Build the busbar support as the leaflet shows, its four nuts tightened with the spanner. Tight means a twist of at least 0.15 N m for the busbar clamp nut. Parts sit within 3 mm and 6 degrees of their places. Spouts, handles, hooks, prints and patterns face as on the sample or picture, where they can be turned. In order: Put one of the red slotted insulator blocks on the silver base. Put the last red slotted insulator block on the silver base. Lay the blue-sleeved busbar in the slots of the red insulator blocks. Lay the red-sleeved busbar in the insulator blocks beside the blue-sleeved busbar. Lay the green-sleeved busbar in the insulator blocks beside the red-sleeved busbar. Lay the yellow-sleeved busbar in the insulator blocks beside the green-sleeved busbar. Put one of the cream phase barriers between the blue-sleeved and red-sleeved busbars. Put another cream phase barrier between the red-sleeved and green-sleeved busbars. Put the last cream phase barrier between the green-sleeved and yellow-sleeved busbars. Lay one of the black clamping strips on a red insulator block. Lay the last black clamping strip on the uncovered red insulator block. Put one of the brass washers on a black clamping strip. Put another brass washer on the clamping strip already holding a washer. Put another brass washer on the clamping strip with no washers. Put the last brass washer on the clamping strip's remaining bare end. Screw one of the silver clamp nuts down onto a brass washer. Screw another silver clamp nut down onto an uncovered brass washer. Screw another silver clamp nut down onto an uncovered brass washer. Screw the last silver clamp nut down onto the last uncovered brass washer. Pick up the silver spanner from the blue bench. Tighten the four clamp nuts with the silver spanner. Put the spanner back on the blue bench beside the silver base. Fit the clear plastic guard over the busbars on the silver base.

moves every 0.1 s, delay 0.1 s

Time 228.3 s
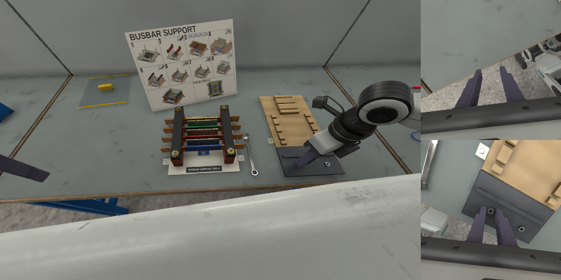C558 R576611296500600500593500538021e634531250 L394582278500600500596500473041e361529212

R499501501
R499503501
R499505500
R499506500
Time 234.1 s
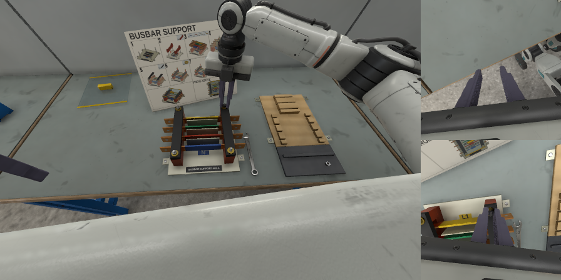C558 R513595348500600500594500466012e576538309 L394581278500600500596500473041e361529212

R499503500500557500500
R499503500500557500500
R499503500500557500500
R499503500500557500500e499503500
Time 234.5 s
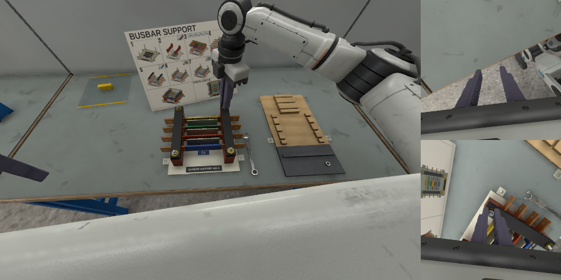C558 R513595348500600500534500406012e576540309 L394581278500600500596500473041e361529212

R499503500500557500500
R499503501500557500500
R499503501500557500500
R499503501500557500500
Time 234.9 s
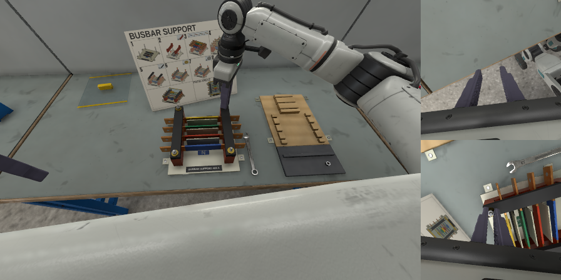C558 R513595348500600500450500413012e575541309 L394581278500600500596500473041e361529213

R499503501500557500500e499505499
R499503501500557500500
R499503501500557500500
R499503501500557500500e500500500
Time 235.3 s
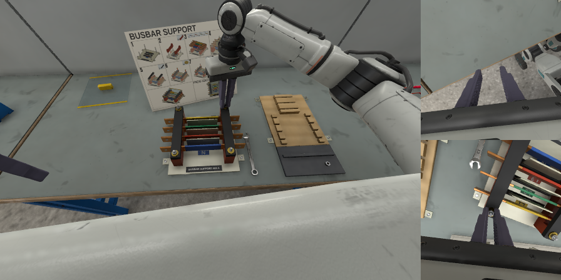C558 R513595348500600500402500482012e574544309 L393581279500600500596500473041e361529213

R499503501500557500500e501495501
R499503501500557500500
R500503501500557500500
R500503501500557500500e500504499
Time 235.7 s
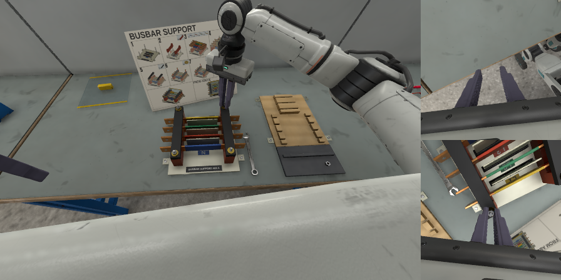C558 R512595348500600500423500564012e575544309 L394581278500600500596500473041e361529212

R500503501500557500500e501495501
R500503501500553500510
R500503501500533500508
hold
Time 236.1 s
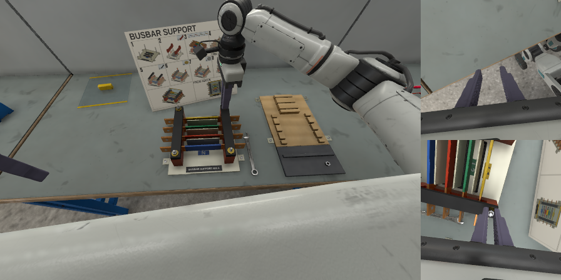C558 R512595348500600500486500599012e575544309 L394581278500600500596500473041e361529213

hold
R500501500500496500500
R500499500500477500500
R500499500500456500500e502493501
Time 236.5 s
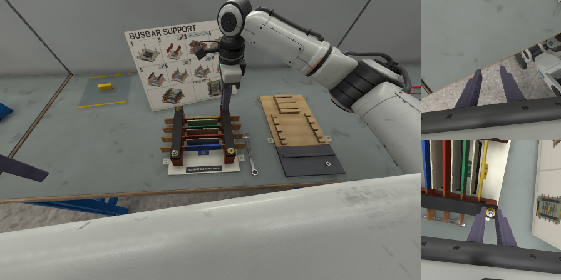C558 R512596348500600500489500599020e575544308 L394581278500600500596500473041e361529212

R500500500500447500500
R500500500500446500500
R500500500500445500500
R500500500500445500500e501493501
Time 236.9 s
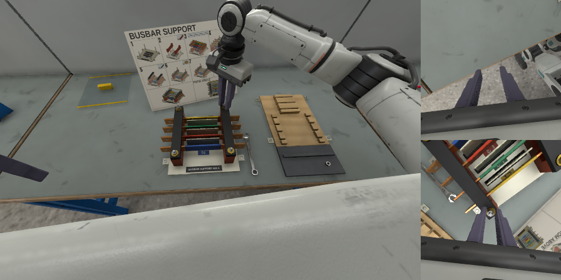C558 R512596348500600500421500562020e575542309 L394581278500600500596500473041e361529212

R499500500500446500500
R500500500500446500500
R500500500500445500500
R500500500500445500500
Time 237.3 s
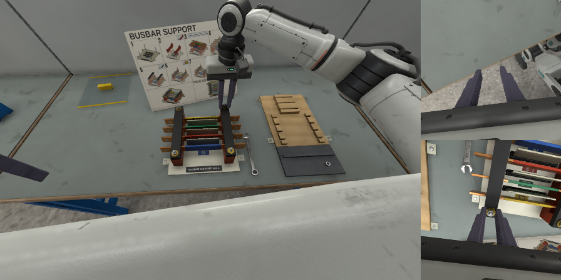C558 R512596348500600500400500493020e576540309 L394581278500600500596500473041e361529212

R500500500500445500500e500495501
R500500500500446500500
R500500500500446500500
R500500500500445500500
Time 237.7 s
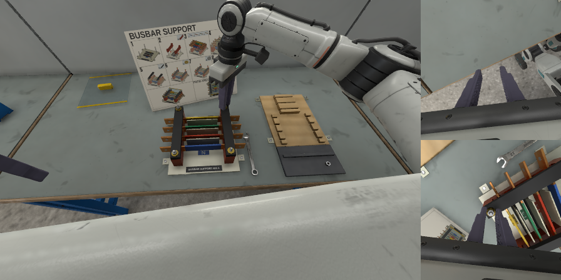C558 R512596348500600500447500415020e576538309 L394581278500600500596500473041e361529212

R500500500500445500500e502493500
R500500500500446500500
R500500500500446500500
R500500500500445500500
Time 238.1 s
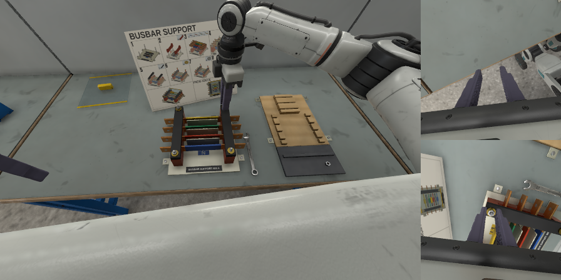C558 R512596348500600500528500404020e576536309 L394581278500600500596500473041e361529212

R500500500500445500500
R500500500500450500486
R500500500500469500500
R500500500501489500500
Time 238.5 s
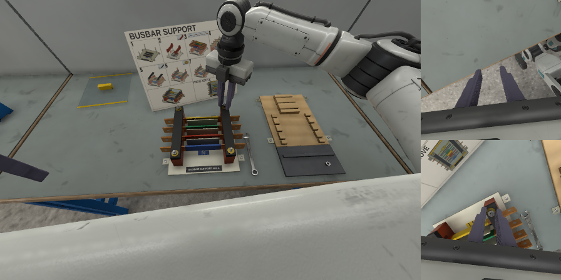C558 R512596348500600500586500450020e576536309 L394581278500600500596500473041e361529212

hold
R499500501500504500500
R500500501500524501500e501499500
R499500501500544501500
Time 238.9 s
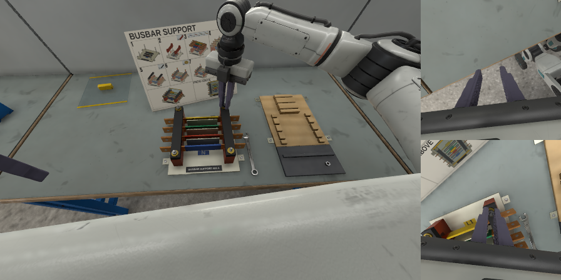C558 R512596348500600500585500447012e576536309 L394581278500600500596500473041e361529212

R499500501500553500500
R499500501500555500500e499502500
R500500501500556500500
R500500501500555500500
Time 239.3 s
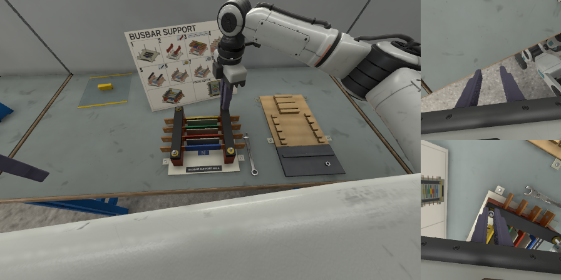C558 R512596348500600500522500402012e576537309 L394582278500600500596500473041e361529212

R500500501500555500500e500500500
R499500501500555500500
R499500501500555500500
R499500501500555500500
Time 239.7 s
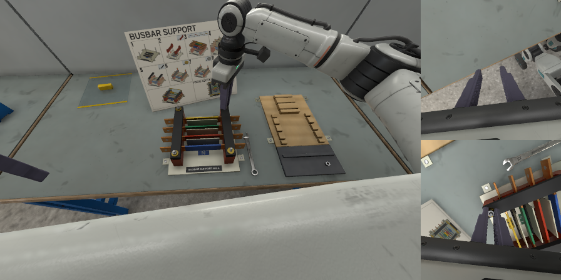C558 R512596348500600500442500418012e576538309 L394581278500600500596500473041e361529212

R500500500500555500500
R499500500500555500500
R499500500500555500500e499502500
R499500500500555500500
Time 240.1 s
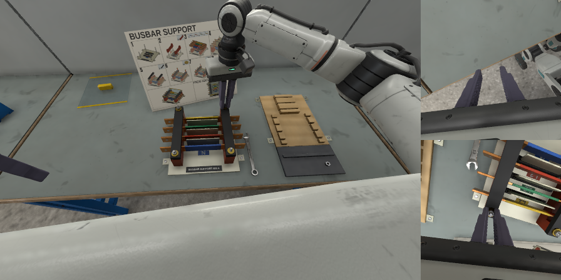C558 R513596348500600500402500479012e576540309 L394581278500600500596500473041e361529212

R499500500500554500500
R499500500500554500500
R499500500500555500500e498503500
R499500500500555500500
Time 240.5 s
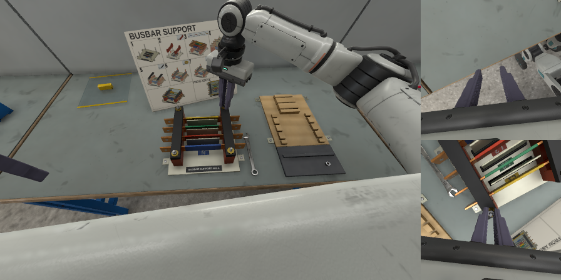C558 R513596348500600500425500567012e575542309 L393581278500600500596500473041e361529212

R499500500500554500500
R499500500500550500500
R499500501500531500500
R499500501500511500500
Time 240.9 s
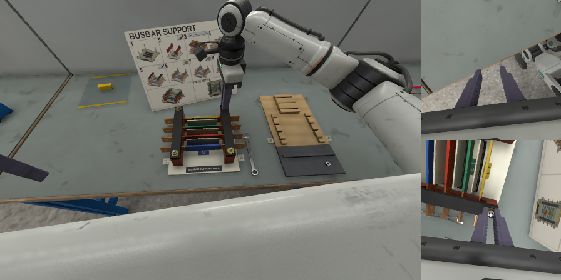C558 R513596348500600500487500599012e575544308 L393581278500600500596500473041e361529212

hold
hold
R500500500500500500500
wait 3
R500500500500500500510
R500500500500500500508
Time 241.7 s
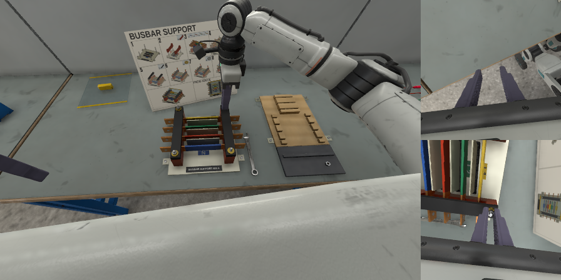C558 R513596348500600500497500600012e575544308 L394581278500600500596500473041e361529212

hold
hold
R500500500500498500500
R500500500500480500500
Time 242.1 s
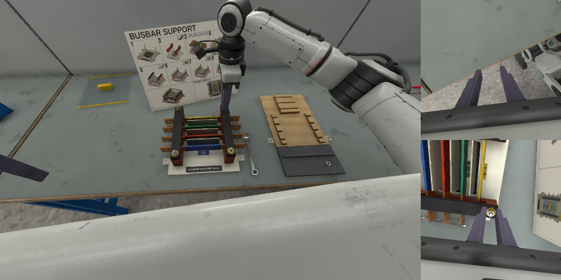C558 R513596348500600500497500600020e575544308 L394581278500600500596500473041e361529212

R499500501500457500500
R500500501500446500500
R500500500500443500500
R500500500500443500500e504493500
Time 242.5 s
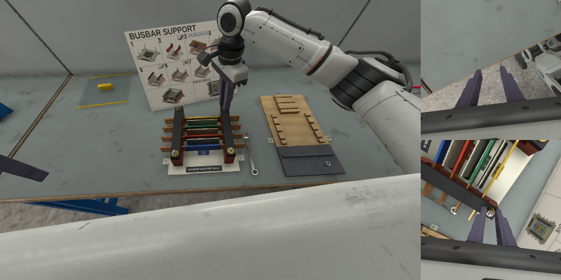C558 R512596348500600500446500584020e575543308 L394581278500600500596500473041e361529212

R500500500500443500500
R500500500500443500500
R500500499500443500500
R500500500500443500500
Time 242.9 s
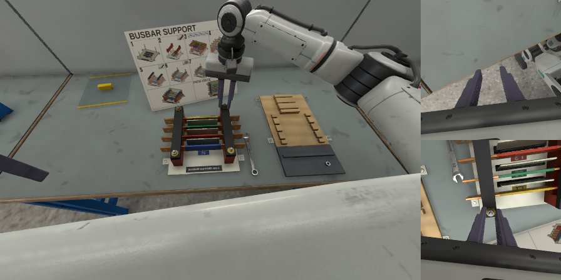C558 R512596348500600500401500512020e576541309 L394581278500600500596500473041e361529212

R500500500500443500500e501493501
R500500500500443500500
R500500500500444500500
R500500500500444499500
